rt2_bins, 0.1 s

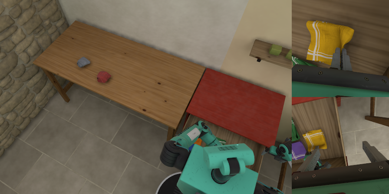R 453 -345 914, -1 0 -100, 1 -100 0, 108. L 350 -174 670, 30 0 -95, -95 -1 -30, 3. Base. Camera -273 174 2385, 44 27 -85, 47 -88 -4

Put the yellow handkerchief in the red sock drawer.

0 128 128 128 128 128 128 5 127 128 129 128 134 128 255 128 128 128
